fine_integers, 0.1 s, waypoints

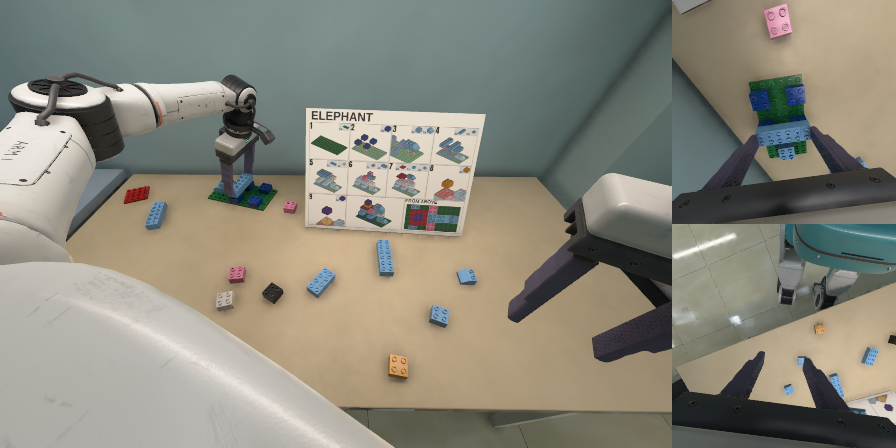R 350 -120 233, 0 0 -100, 0 100 0, 70. L 513 592 59, -8 29 -95, -97 -23 1, 94. Base. Head 30 47. Camera 139 40 502, 59 34 -73, 50 -87 0
34968,-11961,23310,-14,-31411,-33,7013,51300,59169,5932,-23042,18261,3653,9431,0,0,0,5243,8130

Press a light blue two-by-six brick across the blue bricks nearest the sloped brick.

35006,-11894,23298,1,-31418,-10,7013,51338,59198,5919,-22883,18192,3661,8445,-10,-12,-3,5164,8128
